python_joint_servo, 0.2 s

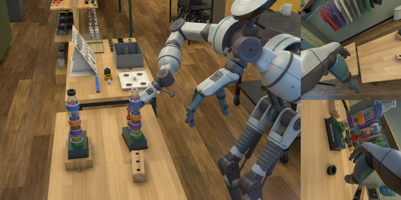R joints 38 83 -47 134 -7 -50 47, 571 -390 97, 46 -42 -78, 82 54 19, 61, tips 21 18 153, 34 100 155, 9 99 155. L joints 102 75 -44 110 77 -89 30, 662 458 503, 1 0 -100, -100 0 -1, 119, tips 22 14 152, 30 -130 154, 6 -130 154. Torso joints 450. Base. Camera 1311 1374 1123, -38 -81 -45, -90 43 -1
right.servo_j([0.663, 1.450, -0.825, 2.339, -0.118, -0.866, 0.815])
right.gripper.move(0.061)
right.move_thumb(0.021, 0.018, 0.153)
right.move_index(0.034, 0.100, 0.155)
right.move_middle(0.009, 0.099, 0.155)
left.servo_j([1.780, 1.311, -0.775, 1.916, 1.348, -1.558, 0.516])
left.gripper.move(0.119)
left.move_thumb(0.022, 0.014, 0.152)
left.move_index(0.030, -0.130, 0.154)
left.move_middle(0.006, -0.130, 0.154)
torso.move(0.450)
base.move(0.000, 0.000, 0.000)

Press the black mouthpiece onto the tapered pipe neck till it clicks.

right.servo_j([0.689, 1.445, -0.802, 2.334, 0.037, -0.892, 0.852])
right.move_thumb(0.021, 0.017, 0.153)
right.move_index(0.034, 0.099, 0.155)
right.move_middle(0.009, 0.100, 0.154)
